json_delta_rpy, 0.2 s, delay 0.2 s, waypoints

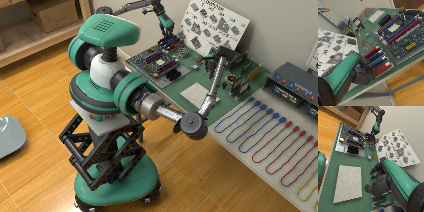R 447 -302 1031, 1 -1 -100, 50 87 0, 21, tips 15 22 124, 15 72 126, 6 43 74, -10 40 66, -22 39 59. L 628 214 894, 1 -5 -100, 0 100 -5, 1, tips 15 -39 124, 24 -55 125, 7 -55 124, -10 -40 60, -21 -40 54. Base. Camera -420 -956 1964, 43 52 -74, 76 -65 -1

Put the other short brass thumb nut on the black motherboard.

{"right": {"position": {"x": 0.5, "y": 0.7, "z": 0.1}, "grip": 0.22, "thumb": {"thumb_x": -0.1, "thumb_y": 0.1, "thumb_z": 0.0}, "index": {"index_x": -0.1, "index_y": -0.3, "index_z": 0.0}, "middle": {"middle_x": 0.0, "middle_y": 0.1, "middle_z": -0.2}, "ring": {"ring_x": 0.0, "ring_y": -0.3, "ring_z": -0.6}, "little": {"little_x": 0.3, "little_y": -0.1, "little_z": -0.3}}, "left": {"position": {"x": -0.2, "y": 0.8, "z": 6.7}, "rotation": {"roll": 0.7, "pitch": 0.3, "yaw": 0.2}, "grip": 0.00, "thumb": {"thumb_x": 1.8, "thumb_y": -16.6, "thumb_z": -6.4}, "index": {"index_x": -2.0, "index_y": 8.6, "index_z": -3.2}, "middle": {"middle_x": -0.6, "middle_y": 6.5, "middle_z": -2.7}, "ring": {"ring_x": -0.1, "ring_y": 0.0, "ring_z": -1.3}, "little": {"little_x": -0.4, "little_y": -0.8, "little_z": -2.6}}, "base": {"forward": 0.3, "left": 0.2, "turn_left": 0.0}}
